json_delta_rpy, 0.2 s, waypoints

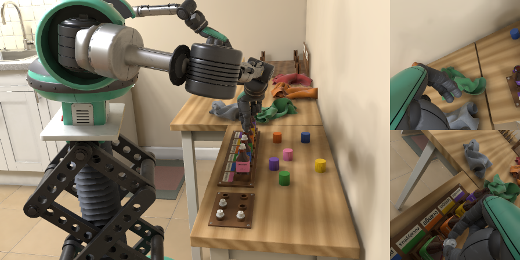R 431 21 112, -1 1 -100, 1 100 1, 2, tips 15 34 124, 16 57 126, 7 44 65, -10 42 57, -21 41 52. L 406 330 252, -1 -1 -100, -100 0 1, 43, tips 15 -18 125, 24 -76 126, 7 -76 125, -10 -40 66, -21 -39 60. Camera 199 -1050 524, 7 93 -35, 99 -10 -7

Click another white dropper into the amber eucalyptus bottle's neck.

{"right": {"position": {"x": 0.2, "y": -0.1, "z": -9.0}, "rotation": {"roll": -0.1, "pitch": 0.1, "yaw": 0.0}, "grip": 0.00, "thumb": {"thumb_x": 0.9, "thumb_y": 7.4, "thumb_z": -2.1}, "index": {"index_x": 0.9, "index_y": -6.8, "index_z": -2.1}, "middle": {"middle_x": -0.1, "middle_y": -0.1, "middle_z": -0.2}, "ring": {"ring_x": -0.3, "ring_y": 0.4, "ring_z": -0.2}, "little": {"little_x": 0.5, "little_y": -0.1, "little_z": 0.0}}, "left": {"position": {"x": 0.3, "y": 0.0, "z": -0.3}, "thumb": {"thumb_x": -0.1, "thumb_y": -0.2, "thumb_z": 0.0}, "index": {"index_x": 0.0, "index_y": -0.6, "index_z": 0.0}, "middle": {"middle_x": 0.0, "middle_y": -0.6, "middle_z": 0.0}, "little": {"little_x": -0.2, "little_y": -0.4, "little_z": -0.4}}}
